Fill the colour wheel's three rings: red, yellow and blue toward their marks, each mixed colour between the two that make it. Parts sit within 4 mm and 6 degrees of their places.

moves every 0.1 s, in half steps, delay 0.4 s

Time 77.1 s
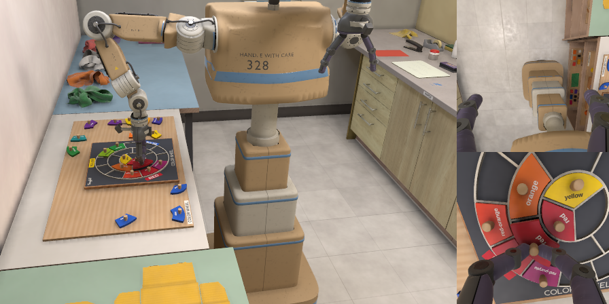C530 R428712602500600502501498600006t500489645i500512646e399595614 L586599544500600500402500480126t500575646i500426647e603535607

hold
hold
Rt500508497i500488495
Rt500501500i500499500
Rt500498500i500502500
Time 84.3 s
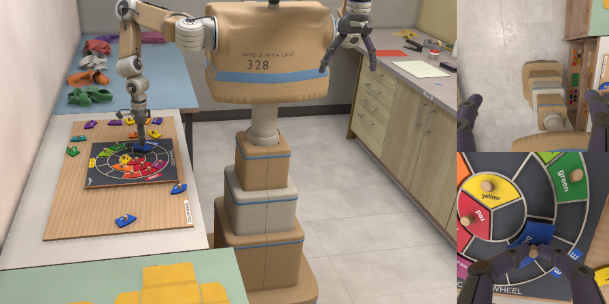C530 R421710634500600500470500595006t500489645i500512646e416592663 L586599544500600500402500480126t500575646i500426647e602535607

R500510496e502528506
R500512500502500502500e511532515
R502510502e511524513
R502508502e506520510
R502504502
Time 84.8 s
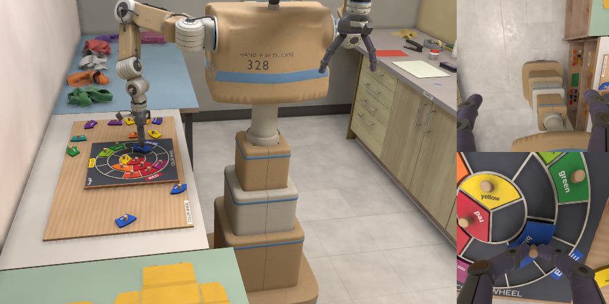C530 R421712633498600503470497595006t500489645i500512646e416595662 L586599544500600500402500480126t500575646i500426647e602535607

hold
hold
hold
hold
R502496502t500511495i500483492
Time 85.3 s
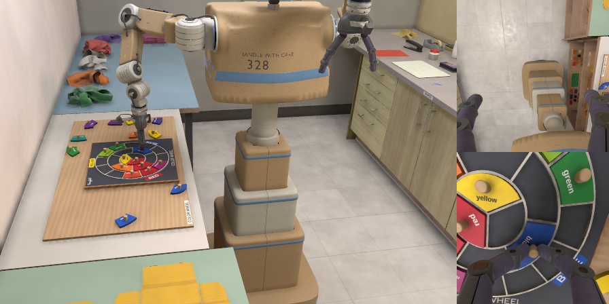C530 R421714633498600503470496595006t500489645i500512646e418599665 L586599544500600500402500480126t500575646i500426647e603535607

Rt500504499i500494498
R500496502t500499500i500501500
R500494502t500497500i500503500
R500480502t500495500i500505500e492478490
R502466500500502500500t500490500i500509500e485456481
R503462486498510500500t500492500i500507500e476452467
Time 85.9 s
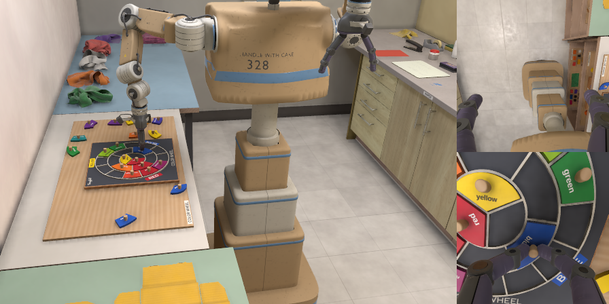C530 R421714633498600503470496595008t500488646i500513646e418599664 L586599544500600500402500480126t500575646i500426647e603535607

R504468466496520500500e468462452
R505478436494536502500e452478426
R507492408490552502500e450506416
R510498385488566501500e454526414
R510498371486576499500e459532408
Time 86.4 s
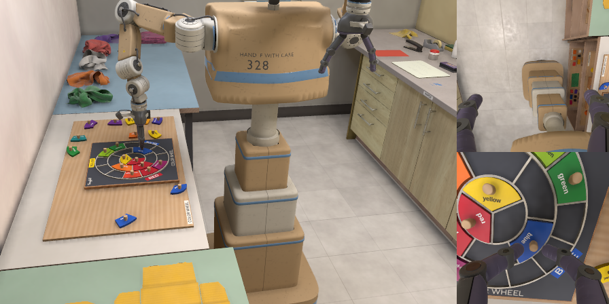C530 R421708631498600503474497597026t500478646i500521646e413590658 L586599544500600500402500480126t500575646i500426647e602535607

R511496365486580497500e465536400
R511498363486580495500e473538397
R509496363484580495500
R509496363482582493500
R511496363482582491500
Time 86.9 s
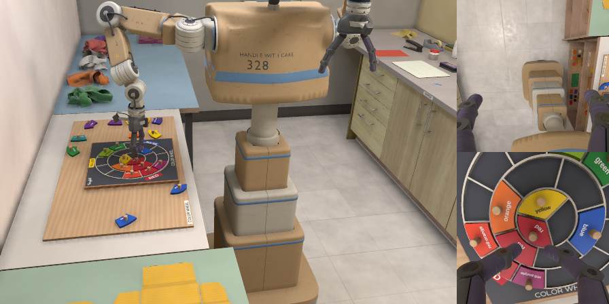C530 R423707603497600495528506596028t500478646i500522646e401596634 L586599543500600500402500480126t500575646i500426647e603535607

R511498363481580489500
R511496365481578487500
R511496367481576485500
R510496381481568485500
R509498397483560487500
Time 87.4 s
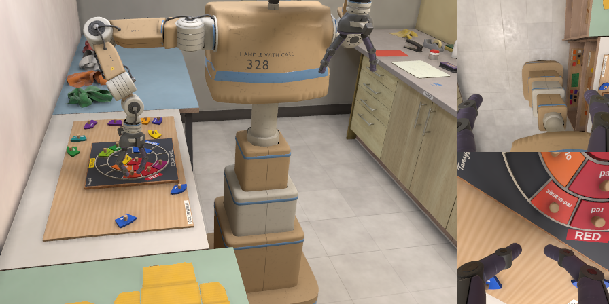C530 R425707566496598483584513552028t500478646i500522646e400601606 L586599543500600500402500480126t500575646i500426647e603535607

R506510422487548489500
R505520440490536491500
R502520466492522494500
R503514484496510498500
R502506496498504500500
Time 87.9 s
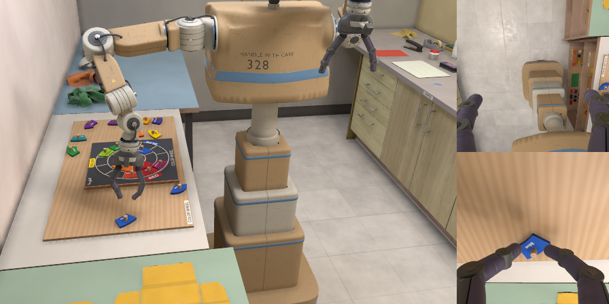C530 R428707534494596472600504493028t500478646i500522646e406604585 L586599543500600500402500480126t500575646i500426647e603534607

hold
hold
hold
R498510502t500504500i500496500
R496520500
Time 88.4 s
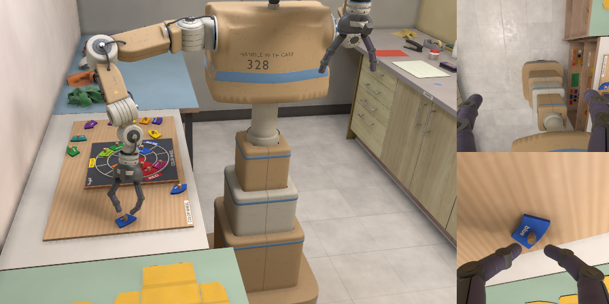C530 R428712527493595469598500478028t500478646i500522646e409606581 L586599544500600500402500480126t500575646i500426647e603534607

R498524500t500504500i500496500
R502520502t500504500i500496500
R502510504t500504500i500496500
R502500502t500504500i500496500
Rt500504500i500496500
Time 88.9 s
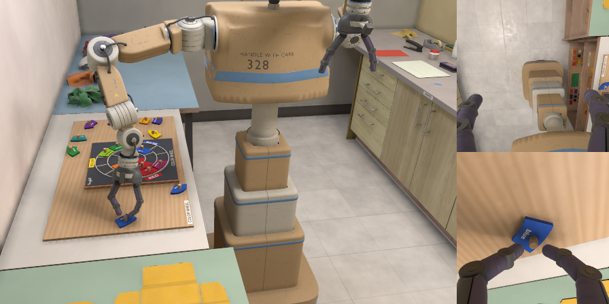C530 R428715526493595469598500478021t500481646i500518646e410607579 L586599543500600500402500480126t500575646i500426647e603534607

R502494502t500504500i500496500
R502476504t500504500i500495500
R500456508500496500500t500504498i500492497
R499444522500490500500t500509495i500484492
R500442542500482500500t500514493i500478488
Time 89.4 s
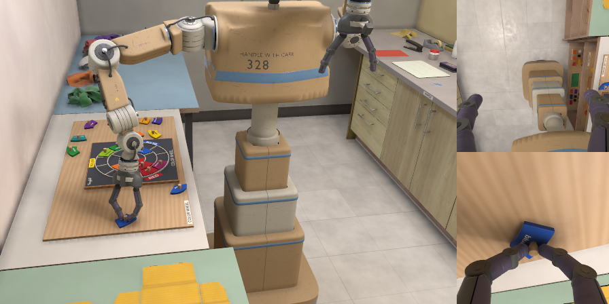C530 R428717527493595468598500478010t500487646i500514647e410608578 L586599544500600500402500480126t500575646i500426647e603534607

R499456568500468500500
R497470594500456500500t500515494i500479490
R496486616500446500500t500515493e470488624
R496494628500440500500e480486627
R497498636500434500500
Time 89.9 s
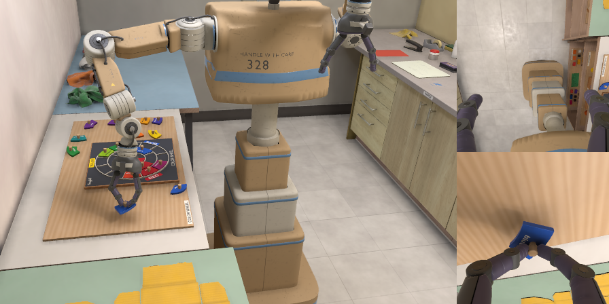C530 R427705534497595468600500492007t500488645i500511645e403603591 L586599544500600500402500480126t500575646i500426647e603534607

R497496636500434500500
R497498636500432500500
R497498636500434500500e516462581
R495498636500434500500e520466571
R497498634500434500500e519464553
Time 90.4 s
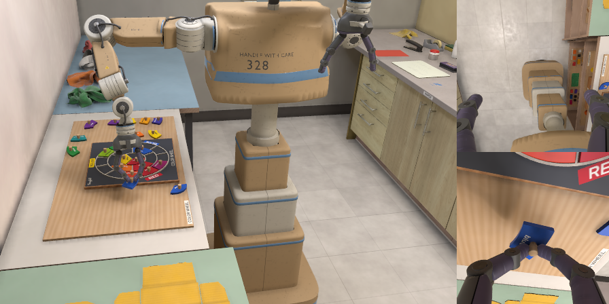C530 R426704567514595471590501544006t500488645i500511646e399597623 L586598544500600500402500480126t500575646i500426647e603535607

R497498632500434500500e516464533
R497498636502432500500e513466523
R497496634502434500500
R497498634500434500500
R498498624500440500500
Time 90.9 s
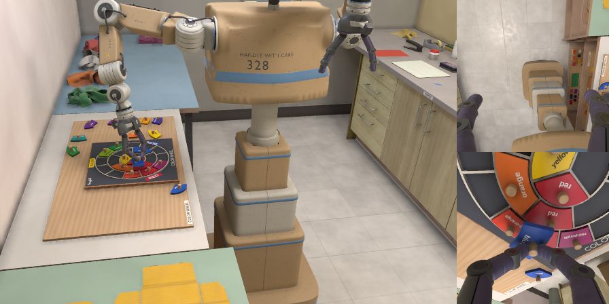C530 R425704602528595483551501586006t500488645i500511646e404587640 L586599544500600500402500480126t500575646i500426647e603535607

R499500606500448500500e504492506
R496508584502458500500e507508522
R497518558500470500500e521532557
R500526538500482500500e528548571
R503528522500490500500e525554557
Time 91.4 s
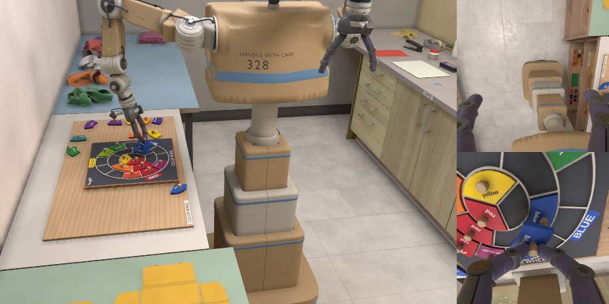C530 R425704635532595500499500600006t500488645i500511646e407581643 L586599544500600500402500480126t500575646i500426647e603535607

R502518510e513536529
hold
R502498500
hold
R502498500
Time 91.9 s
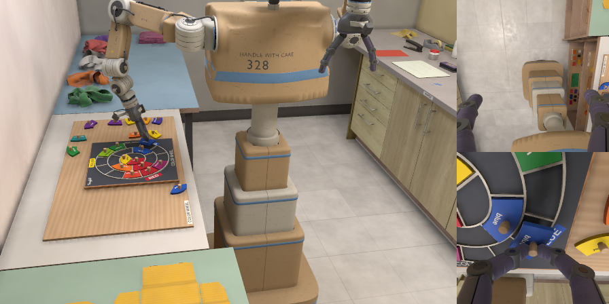C530 R424710644532594505483501599006t500488645i500511646e412591657 L586599544500600500402500480126t500575646i500426647e602535607

R502500500502502504500
R502506500502504506500e504512508
R502510500e509520516
R502512500e511522519
R502510502e509522514
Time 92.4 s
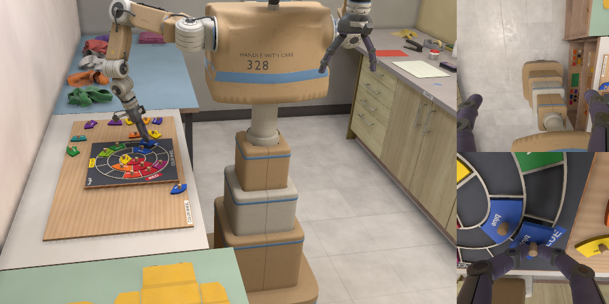C530 R424711644532595506483500599006t500488645i500511646e412591657 L586599544500600500402500480126t500575646i500426647e602535607

R502508502e504514508
Re502508504
hold
hold
hold
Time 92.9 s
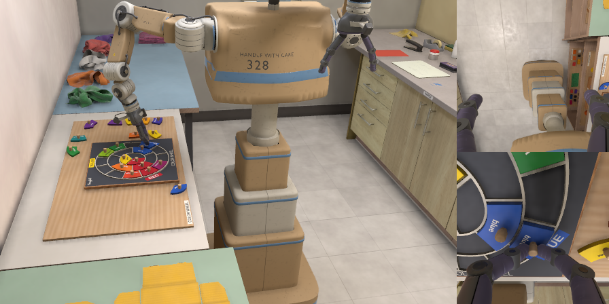C530 R425714644530595506485499599006t500488645i500511646e414596660 L586599544500600500402500480126t500575646i500426647e602535607

Rt500507497i500489496
Rt500499500i500499500
Rt500498500i500502500
R502494502t500496500i500504500
R502480502t500492500i500509500
R500466502500502500500t500492500i500509500e498466494
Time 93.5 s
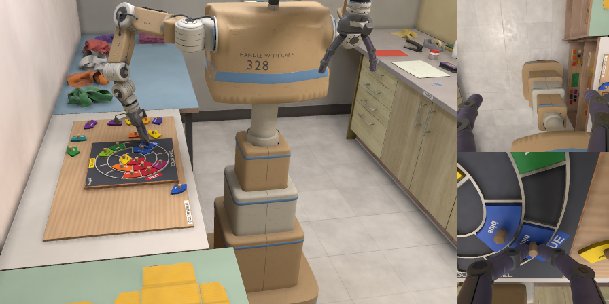C530 R425714644530595506485499599008t500488645i500512646e414597660 L586599544500600500402500480126t500575646i500426647e602535607

R498462504502510498500i500506500e493458486
R496468510506522496500e495468488
R491480516512540495500e502488500
R485492525518556495500
R482498533522572495500
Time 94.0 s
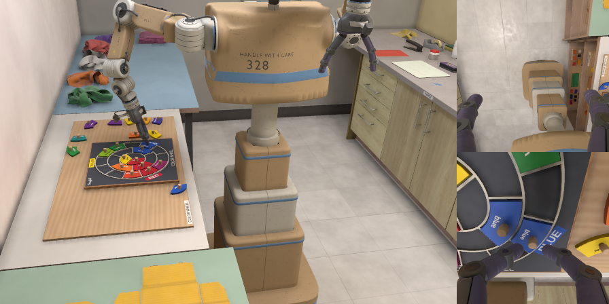C530 R424709644531595506487498599026t500478645i500521646e414591659 L586599544500600500402500480126t500575646i500426647e603535607

R482498535528580497500
R480498537532584500500
R480498537534582504500e513520517
R480498537536582508500
R482498535539580510500
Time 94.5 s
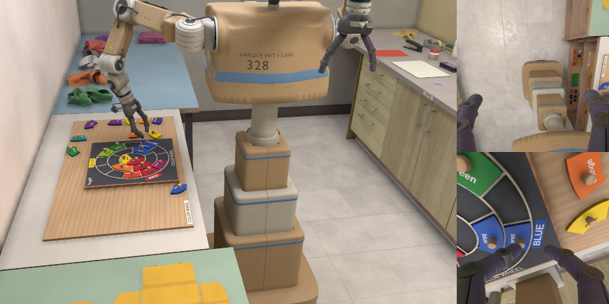C530 R420706650537593503539481590027t500478645i500522646e415591661 L586599544500600500402500480126t500575646i500426647e602535607

R480496535543578514500e502500504
R480496533545578518500e498500498
R480498533545576522500e487494485
R482500533545572526500e485498483
R483498531543562526500e489506489
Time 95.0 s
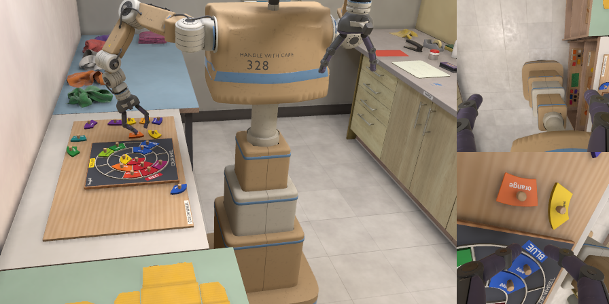C530 R415706660534594509589465531027t500478645i500522646e418594665 L586598544500600500402500480126t500575646i500426647e602535607

R487498525539554524500
R489510521533542520500
R493522514525530515500
R494524508514518509500
R498516506508508506500
